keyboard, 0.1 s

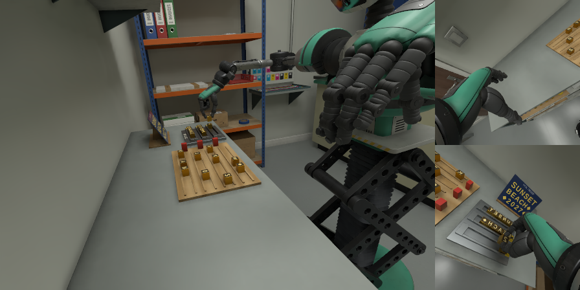R -59 230 935, -2 100 0, -97 -2 -24, 6, tips 15 31 124, 15 61 125, 6 45 63, -10 43 56, -22 42 51. L 178 82 243, 0 100 0, 98 0 20, 96, tips 15 12 123, 21 -106 124, 4 -106 125, -12 -107 122, -28 -104 102. Camera 317, -3 37 93, 100 8 0

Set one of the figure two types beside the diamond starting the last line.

R> f6 w2 x6
